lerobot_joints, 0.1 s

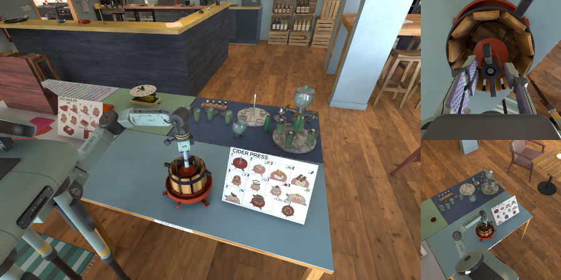R joints 21 115 82 83 -115 -100 -34, 440 -491 216, 0 1 -100, -96 -27 0, 46. Torso joints 608. Base. Camera -333 -683 952, 78 7 -62, 6 -100 -4
{"j1.pos": 20.8, "j2.pos": 115.2, "j3.pos": 82.0, "j4.pos": 82.9, "j5.pos": -114.5, "j6.pos": -100.4, "j7.pos": -33.5, "grip.pos": 38, "t1.pos": 608.2, "forward.pos": 0.0, "left.pos": 0.0, "turn_left.pos": 0.0}

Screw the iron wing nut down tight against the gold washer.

{"j1.pos": 20.7, "j2.pos": 114.8, "j3.pos": 82.1, "j4.pos": 83.2, "j5.pos": -114.3, "j6.pos": -100.2, "j7.pos": -33.4, "grip.pos": 38, "t1.pos": 608.3, "forward.pos": -0.1, "left.pos": 0.0, "turn_left.pos": 0.0}
